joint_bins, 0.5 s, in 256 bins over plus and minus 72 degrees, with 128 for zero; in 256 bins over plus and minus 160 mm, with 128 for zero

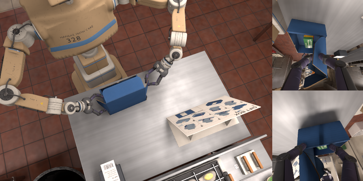R joints 84 39 -106 96 -29 14 -11, 423 -89 908, 7 72 -69, -95 27 18, 65, tips 0 -41 146, 0 41 146. L joints 98 49 -103 88 -45 33 -30, 469 192 1004, 9 -70 -71, 99 13 0, 2, tips 0 10 145, 0 -9 146. Torso joints 517. Base. Camera 783 -83 2081, -27 17 -95, 50 87 1

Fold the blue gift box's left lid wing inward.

128 128 128 128 128 128 128 100 128 128 128 128 128 128 129 123 125 125 126 137 118 81 128 144 128 128 114 129 128 128 128 128
